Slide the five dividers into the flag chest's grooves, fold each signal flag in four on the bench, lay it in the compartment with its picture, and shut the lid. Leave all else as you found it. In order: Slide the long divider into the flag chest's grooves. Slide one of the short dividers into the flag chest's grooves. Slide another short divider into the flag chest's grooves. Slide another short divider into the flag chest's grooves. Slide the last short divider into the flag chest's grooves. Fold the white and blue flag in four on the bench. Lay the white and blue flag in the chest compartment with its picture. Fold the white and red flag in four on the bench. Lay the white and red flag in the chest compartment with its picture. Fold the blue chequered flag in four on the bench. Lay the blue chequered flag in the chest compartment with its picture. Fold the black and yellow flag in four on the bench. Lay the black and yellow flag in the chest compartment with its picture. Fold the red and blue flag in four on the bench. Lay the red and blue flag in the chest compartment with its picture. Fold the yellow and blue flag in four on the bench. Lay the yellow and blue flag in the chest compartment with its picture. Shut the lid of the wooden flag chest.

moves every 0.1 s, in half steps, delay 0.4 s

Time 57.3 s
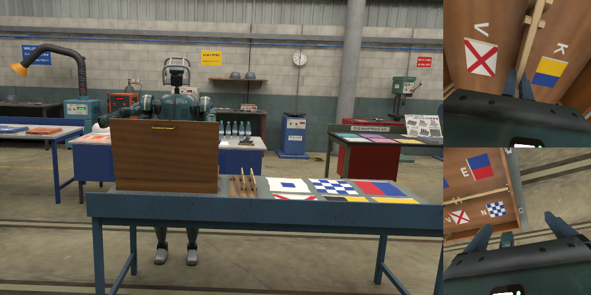C512 R345617779500600500400500499110e293585829 L424663767500600500500500400009e489611804

L498510499
L500498500500500500500
hold
hold
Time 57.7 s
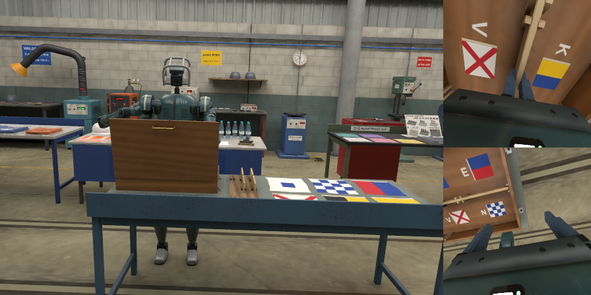C512 R345617779500600500400500499110e293585829 L424665767501600500500500400009e488611805

hold
hold
hold
L500500500499500502527
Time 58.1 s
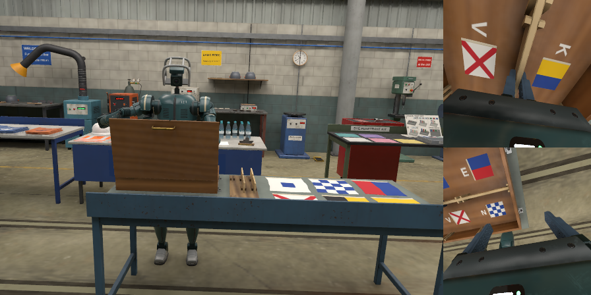C512 R345617779500600500400500499110e293585829 L424665767501600500500500400009e488611805

hold
L499502502
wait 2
L500500500
hold
